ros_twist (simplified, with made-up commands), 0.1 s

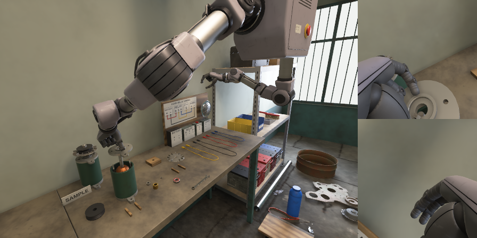R 544 -221 428, 71 29 -65, 60 24 76, 36, tips 15 22 124, 23 73 126, 5 73 125, -11 40 66, -27 38 59. L 394 507 233, -2 -26 -97, -100 -6 4, 24, tips 15 -19 109, 23 -73 110, 5 -44 63, -12 -43 55, -28 -40 51. Base. Camera -305 738 556, 74 -61 -29, -65 -76 -6

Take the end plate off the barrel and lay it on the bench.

right_twist: {linear: {x: 0.000, y: 0.000, z: 0.000}, angular: {x: 0.00, y: 0.00, z: 0.00}}
right_gripper: {position: 0.036}
right_thumb: {thumb_x: 0.000, thumb_y: 0.000, thumb_z: 0.000}
right_index: {index_x: 0.000, index_y: 0.000, index_z: 0.000}
right_middle: {middle_x: 0.000, middle_y: 0.000, middle_z: 0.000}
right_ring: {ring_x: 0.000, ring_y: 0.000, ring_z: 0.000}
right_little: {little_x: 0.000, little_y: 0.000, little_z: 0.000}
left_twist: {linear: {x: -0.022, y: -0.111, z: 0.024}, angular: {x: -0.03, y: -0.03, z: -0.13}}
left_gripper: {position: 0.009}
left_thumb: {thumb_x: 0.000, thumb_y: 0.000, thumb_z: 0.000}
left_index: {index_x: 0.000, index_y: 0.000, index_z: 0.000}
left_middle: {middle_x: 0.000, middle_y: 0.000, middle_z: 0.000}
left_ring: {ring_x: 0.000, ring_y: 0.000, ring_z: 0.000}
left_little: {little_x: 0.000, little_y: 0.000, little_z: 0.000}
cmd_vel: {linear: {x: 0.000, y: 0.000}, angular: {z: 0.00}}
